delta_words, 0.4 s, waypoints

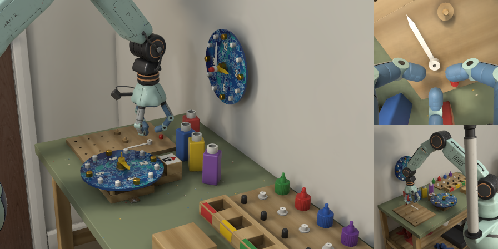R -99 733 1593, 1 100 0, 45 0 89, 26, tips 0 -21 133, 18 11 132, -18 10 132. Base. Camera 779, 0 41 91, 100 -1 0

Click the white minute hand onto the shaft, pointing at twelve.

R down 24 near 1 tipaway 0 open 1t500500500i500500500m500500500 B500500500
